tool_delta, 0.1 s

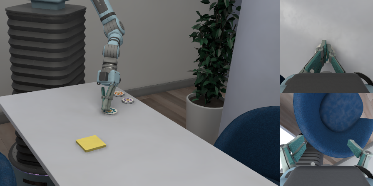R -756 422 1245, 0 100 0, -99 0 17, 120. L -103 556 1249, -4 87 -49, -88 21 44, 0. Camera 1323, 3 36 93, 100 -7 0

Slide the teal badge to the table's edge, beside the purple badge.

R501499500500500500500 L485486501500498499505
